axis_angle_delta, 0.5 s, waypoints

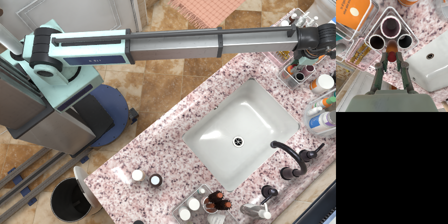R 796 -631 910, 0 0 -100, -69 -72 0, 22. Camera 88 -649 1922, 17 20 -97, 76 -65 0

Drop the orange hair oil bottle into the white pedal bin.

position: -0.6 0.0 12.7; gripper: 0.0
